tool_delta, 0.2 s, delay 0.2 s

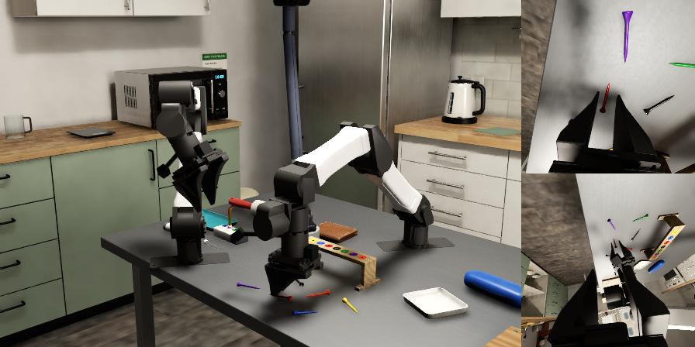R -129 381 1252, 49 84 -23, 59 -12 80, 42. L 29 557 1192, 0 100 -1, 54 1 84, 28. Camera 577, 0 24 97, 100 1 0

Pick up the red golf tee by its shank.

R500500500500500500500 L500500508500500500500
